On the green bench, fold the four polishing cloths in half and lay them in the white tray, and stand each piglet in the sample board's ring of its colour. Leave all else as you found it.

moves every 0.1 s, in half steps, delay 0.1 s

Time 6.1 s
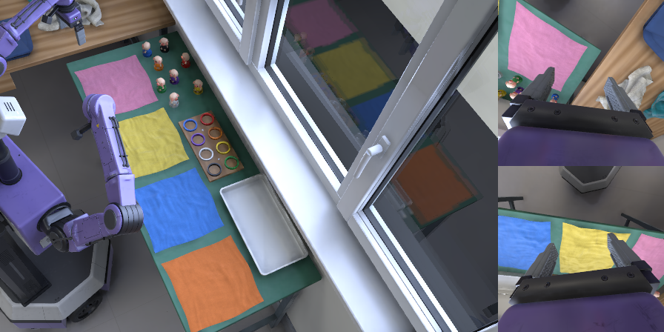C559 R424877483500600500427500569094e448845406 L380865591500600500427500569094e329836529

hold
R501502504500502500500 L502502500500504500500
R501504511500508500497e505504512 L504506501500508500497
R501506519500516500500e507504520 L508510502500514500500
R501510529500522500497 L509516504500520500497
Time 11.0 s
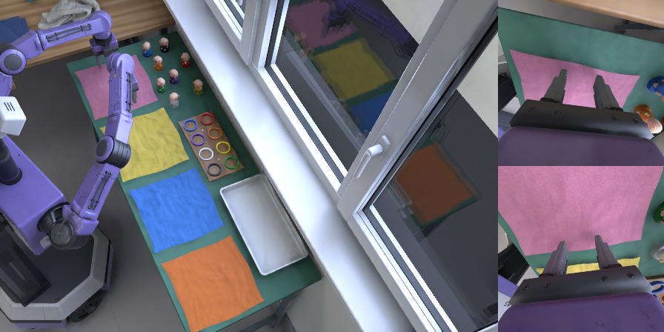C559 R427912554500600500589500546051e431864470 L403912600500600500589500546051e337853549

hold
R499506498 L500506500
hold
hold
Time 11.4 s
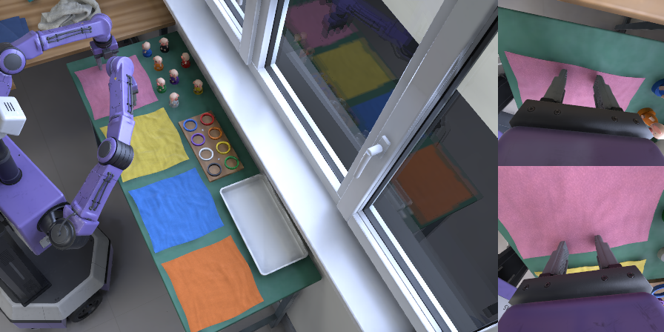C559 R426915553500600500589500545051e433864469 L403915600500600500589500545051e336854550

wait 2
R500502500 L500502498
R500504500 L500504498
R500506500 L500506500
R500506500 L500508500
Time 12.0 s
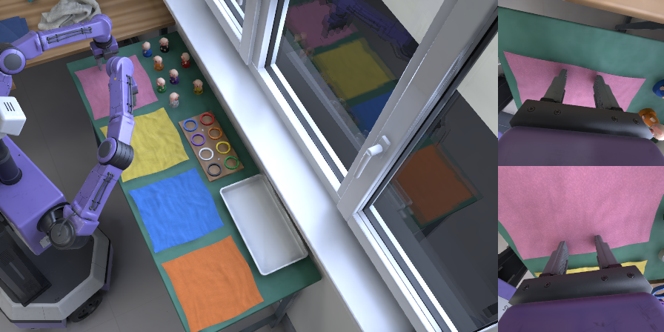C559 R426915553500600500589500545051e433864469 L403915600500600500589500545051e336854550

R500506500 L498508500
R500508500 L498508500
L500508500
R500506500 L500508500
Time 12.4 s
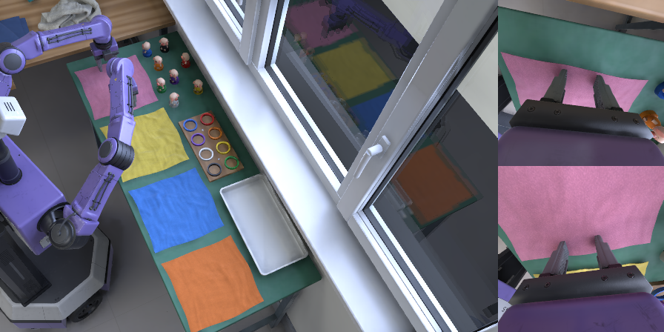C559 R426916553500600500589500545051e433865469 L403917600500600500589500545051e336854550

R500508500500500500497 L500510500500500500497
L500510500498500500496
R500508500500500500490
L502508500
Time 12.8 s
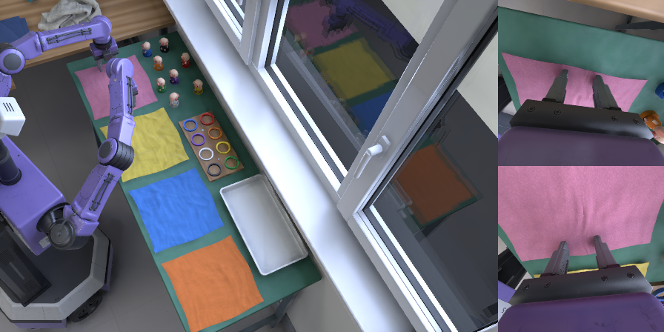C559 R426917553500600500589500545041e433865469 L403917600500600500589500545047e336854550

R504508501498500500509
L502508500500500500500
hold
R500506500500500500500 L502508500500500500503
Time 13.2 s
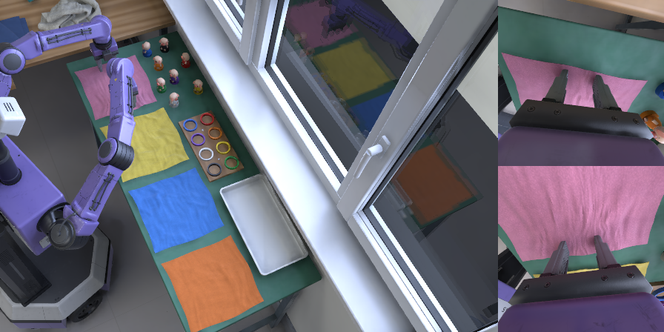C559 R426917553500600500589500545049e433865469 L403917600500600500589500545048e336854550

hold
hold
hold
R500508500500500500495 L502508500498500500494
hold
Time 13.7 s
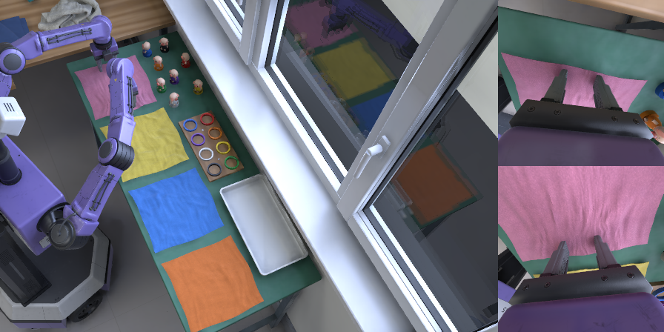C559 R426917553500600500589500545049e433865469 L403917600500600500589500545050e336854550

R502506500
R501506502498500500497
R501508502498500500493 L502508500500500500493
hold
